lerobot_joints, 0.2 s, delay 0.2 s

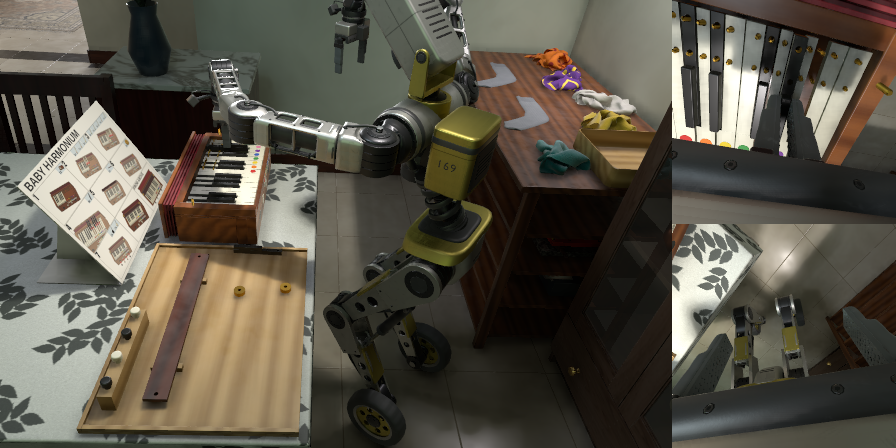R joints 140 40 -110 103 -50 96 -121, 370 -162 334, 0 0 -100, 0 -100 0, 110. L joints 92 22 -89 59 -89 93 73, 574 155 133, 0 0 -100, 58 -81 0, 9. Torso joints 334. Base. Camera -385 1056 824, 42 -68 -60, -82 -57 6
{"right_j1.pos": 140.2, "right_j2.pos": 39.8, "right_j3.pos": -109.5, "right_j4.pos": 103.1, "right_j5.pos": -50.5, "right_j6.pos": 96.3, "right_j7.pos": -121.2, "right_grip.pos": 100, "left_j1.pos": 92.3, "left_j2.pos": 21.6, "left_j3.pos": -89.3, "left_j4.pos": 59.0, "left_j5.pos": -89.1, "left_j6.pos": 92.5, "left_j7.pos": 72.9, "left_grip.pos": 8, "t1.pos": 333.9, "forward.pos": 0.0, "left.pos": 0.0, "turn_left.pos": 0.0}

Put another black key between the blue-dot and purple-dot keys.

{"right_j1.pos": 140.2, "right_j2.pos": 39.8, "right_j3.pos": -109.5, "right_j4.pos": 103.1, "right_j5.pos": -50.5, "right_j6.pos": 96.3, "right_j7.pos": -121.2, "right_grip.pos": 100, "left_j1.pos": 90.8, "left_j2.pos": 21.7, "left_j3.pos": -89.7, "left_j4.pos": 59.2, "left_j5.pos": -89.8, "left_j6.pos": 90.9, "left_j7.pos": 73.0, "left_grip.pos": 0, "t1.pos": 333.9, "forward.pos": 0.0, "left.pos": 0.0, "turn_left.pos": 0.0}
